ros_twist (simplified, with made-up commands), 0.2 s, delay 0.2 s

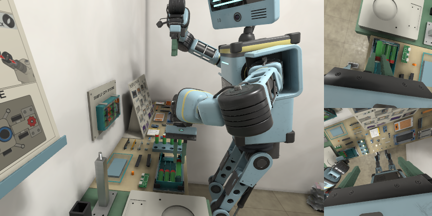R 365 21 446, 0 0 -100, 0 -100 0, 110. L 303 377 81, -1 47 -88, 100 4 1, 17. Base. Camera 299 942 458, 12 -94 -31, -99 -14 3

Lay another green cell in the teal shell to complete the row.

right_twist: {linear: {x: 0.000, y: 0.000, z: 0.000}, angular: {x: 0.00, y: 0.00, z: 0.00}}
right_gripper: {position: 0.110}
left_twist: {linear: {x: 0.000, y: 0.000, z: 0.000}, angular: {x: 0.02, y: 0.00, z: 0.01}}
left_gripper: {position: 0.000}
cmd_vel: {linear: {x: 0.000, y: 0.000}, angular: {z: 0.00}}
